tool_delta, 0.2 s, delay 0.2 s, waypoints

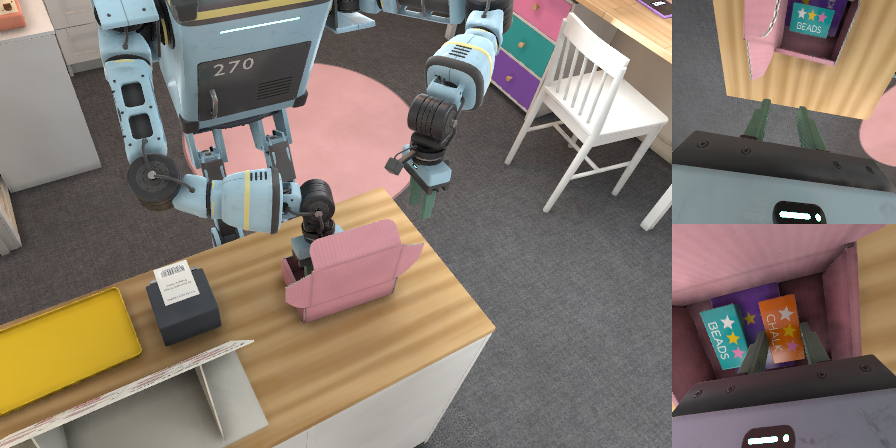R 41 1003 677, 11 96 -25, -91 0 -41, 44. L 233 822 748, 7 99 -16, -37 17 91, 37. Base. Camera 1034, 5 77 64, 100 -7 0

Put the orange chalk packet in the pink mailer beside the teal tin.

R500500503500500500510 L500500500500500500500 B500500500
